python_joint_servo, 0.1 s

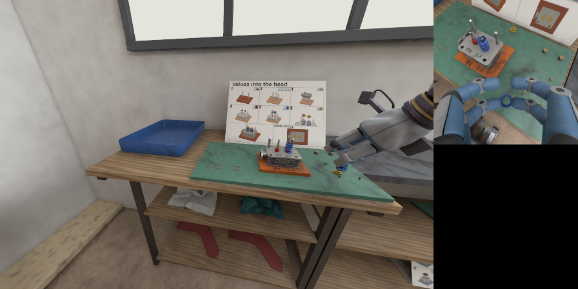R joints 24 -16 122 37 57 18, 692 -37 88, 51 33 -80, 54 -84 0, 13, tips 19 -15 130, 18 15 130, -18 16 131, -18 -16 132. Torso joints 55. Base. Camera 314 207 261, 90 17 -40, 18 -98 0
arm.servo_j([0.412, -0.272, 2.123, 0.640, 1.001, 0.313])
arm.gripper.move(0.013)
arm.move_thumb(0.019, -0.015, 0.130)
arm.move_index(0.018, 0.015, 0.130)
arm.move_middle(-0.018, 0.016, 0.131)
arm.move_ring(-0.018, -0.016, 0.132)
torso.move(0.055)
base.move(0.000, 0.000, 0.000)

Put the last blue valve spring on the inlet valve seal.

arm.servo_j([0.303, -0.222, 2.014, 0.629, 1.074, 0.312])
arm.move_middle(-0.018, 0.011, 0.129)
arm.move_ring(-0.018, -0.011, 0.129)
